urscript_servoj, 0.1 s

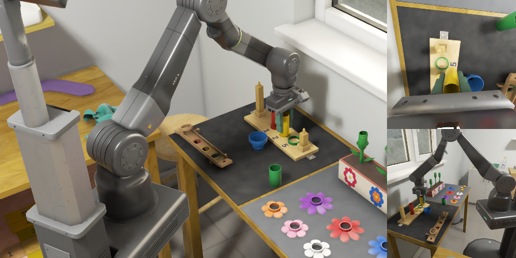R joints 16 56 73 0 51 -85, 599 -219 821, -1 0 -100, -94 35 1, 30. Torso joints 454. Base. Camera -939 -897 1966, 69 46 -56, 50 -86 -9
servoj([0.2734, 0.9856, 1.2734, -0.0022, 0.8864, -1.4862])
rq_move(186)
set_torso([0.454])
set_base([0.000, 0.000, 0.0000])

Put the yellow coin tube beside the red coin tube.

servoj([0.2362, 1.0369, 1.1756, 0.0012, 0.9255, -1.4162])
rq_move(208)
